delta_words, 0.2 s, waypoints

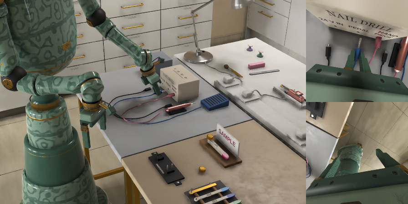R -216 885 1261, 0 100 0, -37 0 -93, 110. L 12 1008 1799, 31 94 15, 44 0 -90, 15. Base. Camera 1044, 0 51 86, 100 1 0

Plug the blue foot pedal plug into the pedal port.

R right 0 L right 2 away 9 close 15 B500500500
